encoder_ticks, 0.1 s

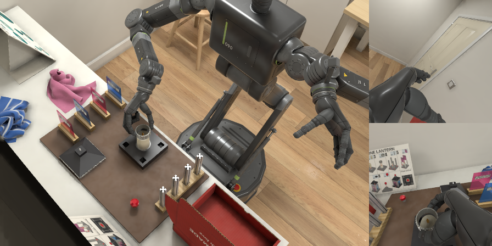R joints 33 44 -52 122 18 -58 102, 467 -86 935, 23 67 -71, 94 -33 0, 52, tips 17 11 124, 21 78 126, 4 78 125, -10 40 66, -21 39 60. L joints 22 99 23 136 46 -101 155, 365 460 1373, 98 12 -19, 12 -99 4, 96, tips 15 12 123, 21 -106 124, 4 -106 125, -13 -107 122, -28 -104 102. Torso joints 332. Base. Camera 969 537 2205, -42 -35 -84, -70 71 5
2427,2554,1459,3436,2257,1391,3210,52,17,11,124,21,78,126,4,78,125,-10,40,66,-21,39,60,2296,3175,2308,3590,2572,897,3806,96,15,12,123,21,-106,124,4,-106,125,-13,-107,122,-28,-104,102,332,0,0,2048

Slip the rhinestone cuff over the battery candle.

2434,2549,1454,3431,2257,1380,3203,37,17,16,124,21,73,125,3,77,125,-10,40,66,-21,39,59,2296,3175,2308,3590,2572,897,3806,96,15,12,123,21,-106,124,4,-106,125,-13,-107,122,-28,-104,102,332,0,0,2048
